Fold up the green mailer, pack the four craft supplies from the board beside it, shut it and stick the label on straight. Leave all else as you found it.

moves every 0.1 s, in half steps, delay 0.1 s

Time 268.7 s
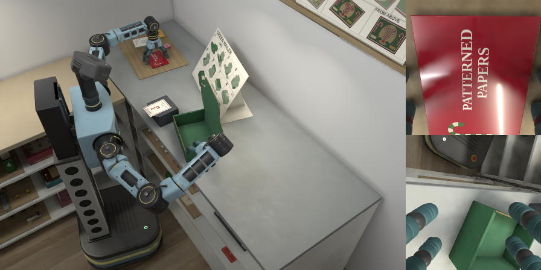C548 R484809498458582539440442556063t518461631i519540631m481540631r481460631e447794440 L420844715500600500589500545112t519566631i519434631m481434631r481566631e357793671

hold
hold
Lt500496500i500504500m500504500r500495500
Lt500495500i500504500m500504500r500495500
Li500504500m500504500r500494500
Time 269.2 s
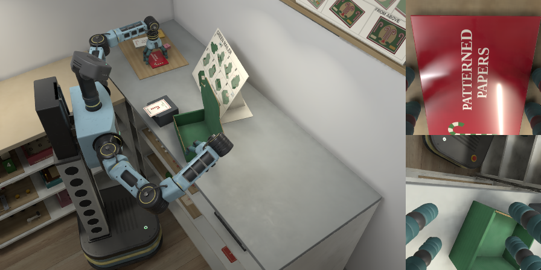C548 R484809498458582539440442556063t518461631i519540631m481540631r481460631e447794440 L420844715500600500589500545103t519559631i519440631m481441631r481558631e357793671

Lt500496500i500504500m500504500r500495500
Lt500496500i500504500m500504500r500499500
Lt500498500i500499500m500499500
Lt500496501i500508502m500508502r500490502
Lt500490502i500517503m500517503r500481502
Lt500486501i500525502m500525502r500475501
L499490498t500486501r500476501
L499472498i500523502
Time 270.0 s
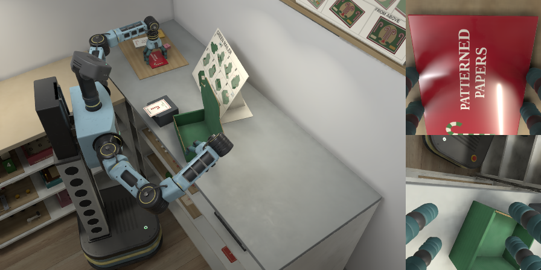C548 R484809498458582539440442556063t518461631i519540631m481540631r481460631e447794440 L420844715500600500589500546095t519554631i519444632m481444632r481554631e358793671

L501444492
L501414480
L507394457
L515386426500502500500
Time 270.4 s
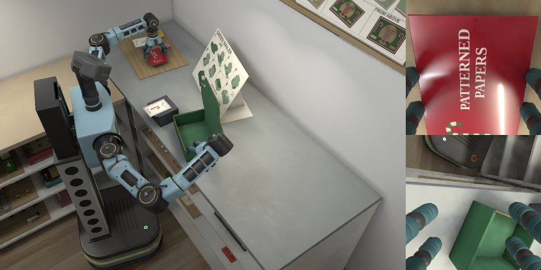C548 R484809498458582539440442556063t518461631i519540631m481540631r481460631e447794440 L420835714500600500589500545094t519554631i519444632m481444632r481554631e357791671

L521402391500506500500
L526430363498508501500
L530458346498510501500e495490497
L533476338498510501500e503484497
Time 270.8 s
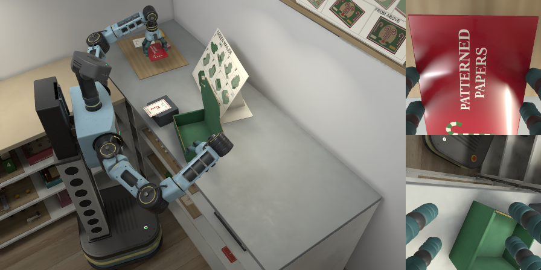C548 R484809498458582539440442556063t518461631i519540631m481540631r481460631e447794440 L424820696500600501590499543094t519554631i519444632m481444632r481554631e356789671

L539484335499510501500
L546488337497510500500
L555492339496508501500
L564496342496508501500
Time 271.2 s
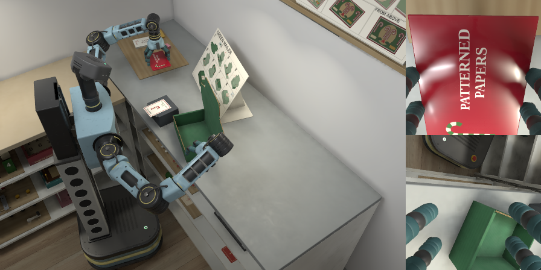C548 R484809498458582539440442556063t518461631i519540631m481540631r481460631e447795440 L431817669500600502593499538094t519554631i519444632m481444632r481554631e360785670

L573498347496506501500e586438480
L580502349497506500500e597436471
L584502351496506498500e606438460
L586502352496506498500e614446450
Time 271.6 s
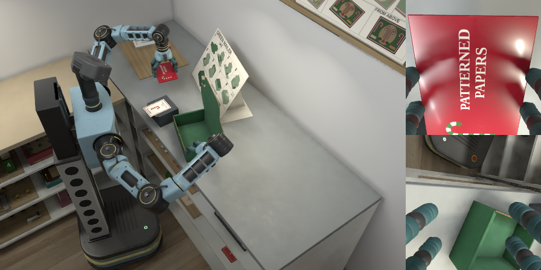C548 R484809498458582539440443556063t518461631i519540631m481540631r481460631e447795440 L444817644499600502594500534094t519554631i519444632m481444632r481554631e375774666

L583504352496506498500e616454441
L579506351e615460431
L572508346499504498500
L565508344
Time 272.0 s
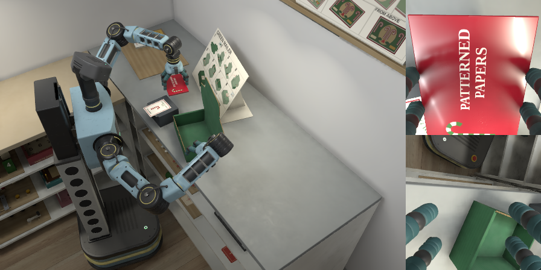C548 R484809497458582539440443556063t518461631i519540631m481540631r481460631e447795440 L458817619499600501595501531094t519554631i519444632m481444632r481554631e394767655

L560510341
L555512339497502497500
L553514339
L553512339497502497500e580502376
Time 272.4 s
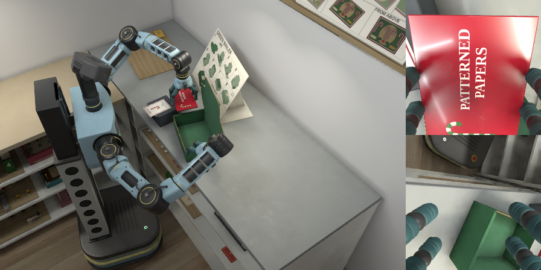C548 R484809497458582539440442556063t518461631i519540631m481540631r481460631e447795440 L469819593499600502595501530094t519554631i519444632m481444632r481554631e411765638

L553512339e572510364
L551512337497502497500e565518352
L541510365
L524508415
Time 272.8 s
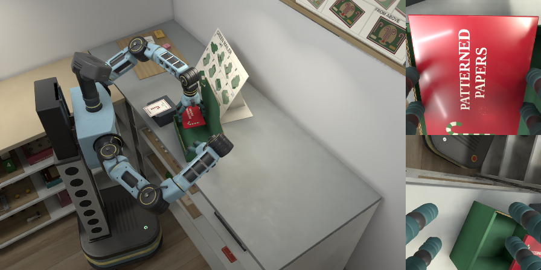C548 R484809497458582539440442556063t518461631i519540631m481540631r481460631e447795440 L478821566499600501596501529094t519554631i519444632m481444632r481554631e422767615

hold
hold
hold
hold
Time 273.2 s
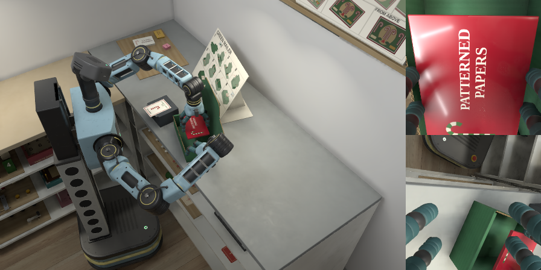C548 R484809497458582539440442556063t518461631i519540631m481540631r481460631e447795440 L480822559500600501596500529094t519554631i519444632m481444632r481554631e423768611

L500520500
L500544503
L501570504
L501582504
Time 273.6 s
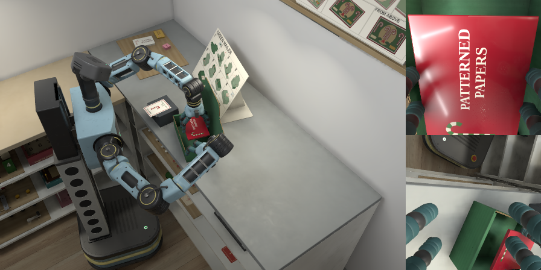C548 R484809497458582539440442556063t518461631i519540631m481540631r481460631e447795440 L480826559500600501596500529094t519554631i519444632m481444632r481554631e424770611

L498584501
L496578501
L496562501
L496546501
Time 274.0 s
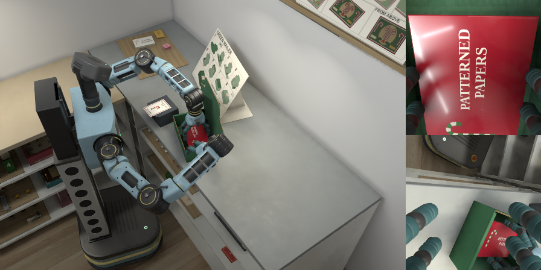C548 R484809497458582539440442556063t518461631i519540631m481540631r481460631e447795440 L481840559500600501596500529094t519554631i519444632m481444632r481554631e427775612

L497524503
L497510503
hold
hold
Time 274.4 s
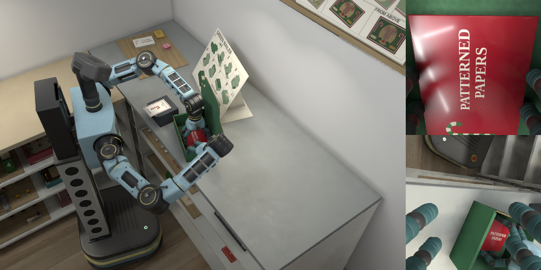C548 R484809497458582539440442556063t518461631i519540631m481540631r481460631e447795440 L481845559500600500596500529094t519554631i519444632m481444632r481554631e427777613

L497498500
hold
L497500500t500493501i500511501m500511501r500488501
Lt500501500i500501500m500501500r500501500
Lt500502500i500498500m500498500r500502500
Lt500504500i500496500m500496500r500504500
Lt500504500i500496500m500496500r500504500
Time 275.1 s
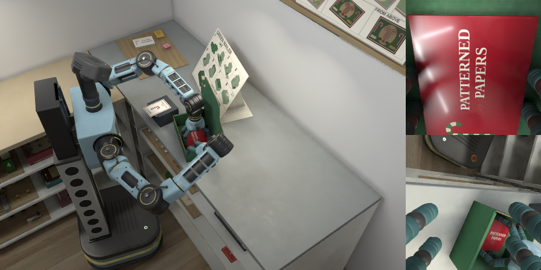C548 R484809497458582539440442556063t518461631i519540631m481540631r481460631e447795440 L481845559500600500596500529101t519558631i519441631m481440631r481557631e427777613

hold
Lt500503500i500499500m500499500r500503500
hold
L498488501
L498470501
L498432501
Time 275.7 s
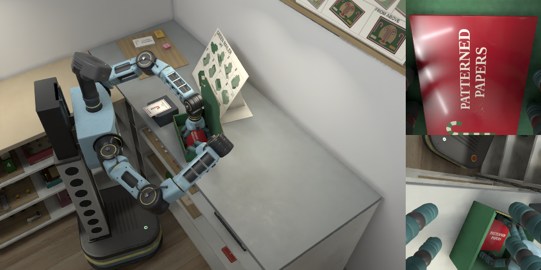C548 R484809497458582539440442556063t518461631i519540631m481540631r481460631e447795440 L481843559500600500596500529107t519562631i519439631m481438631r481561631e427776613

L498388501
L492362518500502500500
L479368548503506500500
L465400590506512498500
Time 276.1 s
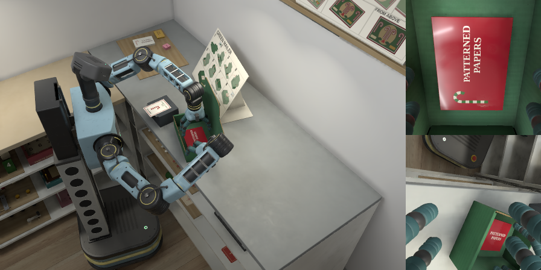C548 R484809497458582540440442556063t518461631i519540631m481540631r481460631e447795440 L480824562500600501596499528107t519562631i519439631m481439631r481561631e423768614

L454440629509516498500
L444470654510520496500e434470619
L440486665511520498500
L439492666511522498500
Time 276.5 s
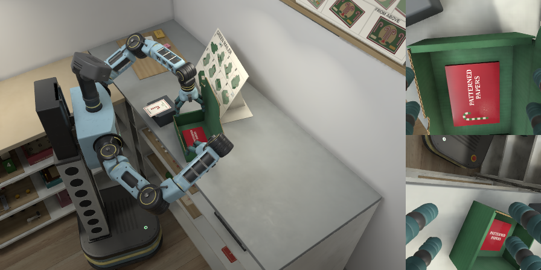C548 R484809497458582540440442556063t518461631i519540631m481540631r481460631e447795440 L472816585504600505598495518107t519562631i519439631m481439631r481561631e413762633

L437492665513520499500
L434494665514524498500
L429494664516526497500
L420496661517534495500e384530592
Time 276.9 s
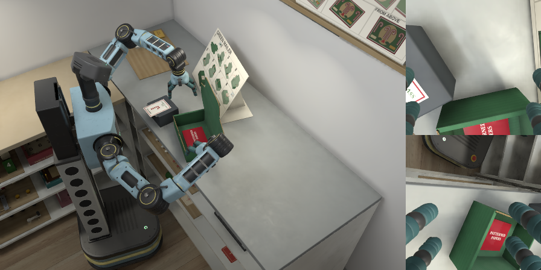C548 R484809497458582540440442556063t518461631i519540631m481540631r481460631e447795440 L462815612507599511600492504107t519562631i519439631m481439631r481561631e396764652

L412498657520538496500e373538583
L407500651524544494500e365552574
L403500650526546493500e359570563
L403500647526548493500
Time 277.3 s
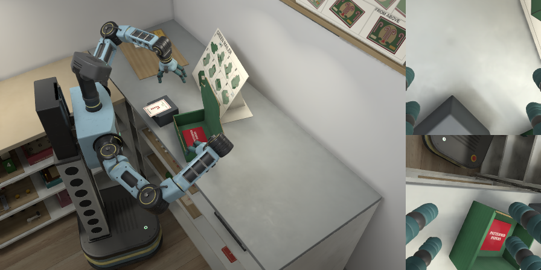C548 R484809497458582540440442556063t518461631i519540631m481540631r481460631e447795440 L448814638516597520597488479107t519562631i519439631m481439631r481561631e373773665

L403502650526548493500
L406504650526546493500
L408508653524542494500
L414510653522538494500
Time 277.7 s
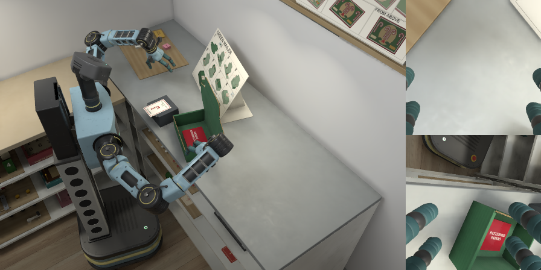C548 R484809498458582540440442556063t518461631i519540631m481540631r481460631e447795440 L432814663528592527587488452107t519562631i519439631m481439631r481561631e350792670

L418514658520534496500
L423518658519530494500e433594469
L426520661517526495500e449578470
L429520661516524497500e463560474
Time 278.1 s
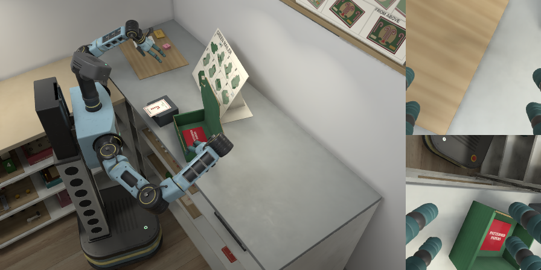C548 R484809498458582539440442556063t518461631i519540631m481540631r481460631e447795440 L420816690537588529576490435107t519562631i519439631m481439631r481561631e336809665

L430522663516522497500e474538480
L430520663516522497500e484520488
L430522663517522495500e493508495
L432520664517524495500e507494505
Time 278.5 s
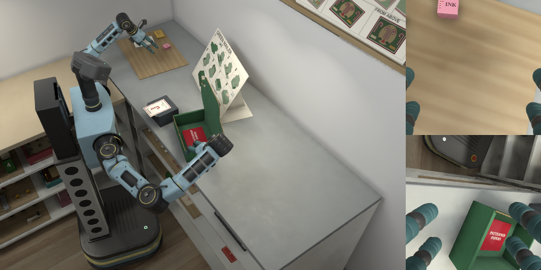C548 R484809498458582539440442556063t518461631i519540631m481540631r481460631e447795440 L409820717543585530566493425107t519562631i519439631m481439631r481561631e333814663

L432520664516524494500e516478512
L432520664516522494500e532458525
L432522662514522495500e548434530
L442516634516518497500e552434526
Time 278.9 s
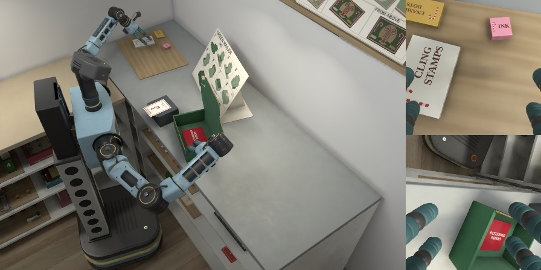C548 R484809498458582539440442556063t518461631i519540631m481540631r481460631e447795440 L398824745550582528553496416107t519562631i519439631m481439631r481561631e338808666

L461506583
L481500536
hold
hold
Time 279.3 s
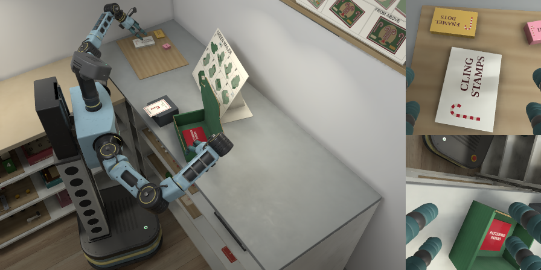C548 R484809498458582539440442556063t518461631i519540631m481540631r481460631e447795440 L394825755552580529549500413107t519562631i519439631m481439631r481561631e343801669

hold
L515528511
L528554520500498500500
L534572523
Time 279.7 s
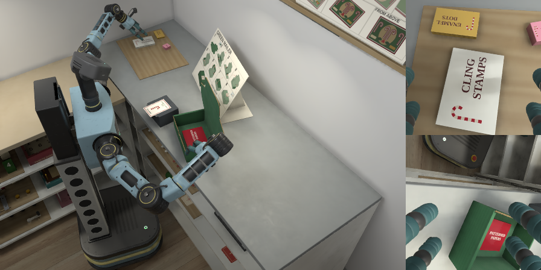C548 R484809498458582539440443556063t518461631i519540631m481540631r481460631e447795440 L396829756552580530550500413107t519562631i519439631m481439631r481561631e344800669

L526568520
L516560512
L508548506
L503532503
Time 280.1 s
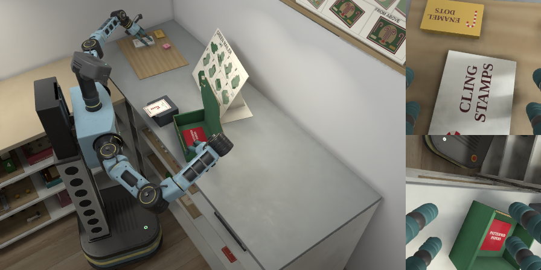C548 R484809498458582539440443556063t518461631i519540631m481540631r481460631e447795440 L400840759552580530550500414107t519562631i519439631m481439631r481561631e348798670

L500514500
hold
hold
hold
hold
